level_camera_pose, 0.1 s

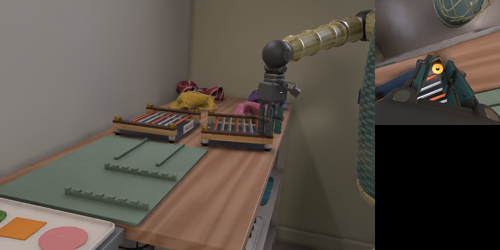R 274 290 1160, 1 100 0, -79 0 -62, 32. Base. Camera 366, 1 24 97, 100 -5 0
R568572540501600500421500438032 B500500500

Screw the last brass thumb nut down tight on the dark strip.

R568572540500600500455500411032
